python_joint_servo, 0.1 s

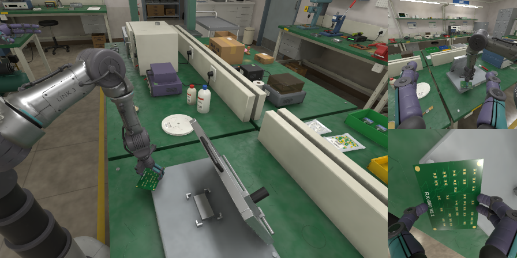R joints 112 8 -15 110 120 -6 -54, 285 -293 87, 7 -12 -99, 19 -97 13, 59, tips 0 -36 89, 8 34 89, -8 34 89. L joints 145 76 56 128 -7 -26 24, 286 99 494, 30 -95 -7, -95 -29 -9, 83, tips 0 50 96, 8 -49 97, -8 -49 97. Torso joints 406. Camera -71 -609 657, 72 32 -62, 44 -90 4
right.servo_j([1.956, 0.140, -0.262, 1.918, 2.099, -0.103, -0.938])
right.gripper.move(0.059)
right.move_thumb(0.000, -0.036, 0.089)
right.move_index(0.008, 0.034, 0.089)
right.move_middle(-0.008, 0.034, 0.089)
left.servo_j([2.537, 1.335, 0.981, 2.238, -0.118, -0.458, 0.426])
left.gripper.move(0.083)
left.move_thumb(0.000, 0.050, 0.096)
left.move_index(0.008, -0.049, 0.097)
left.move_middle(-0.008, -0.049, 0.097)
torso.move(0.406)

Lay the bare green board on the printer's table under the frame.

right.servo_j([1.895, 0.109, -0.434, 1.919, 2.090, -0.278, -1.083])
right.gripper.move(0.044)
right.move_thumb(0.000, -0.027, 0.089)
right.move_index(0.008, 0.028, 0.089)
right.move_middle(-0.008, 0.028, 0.089)
left.servo_j([2.538, 1.334, 0.981, 2.237, -0.118, -0.459, 0.428])
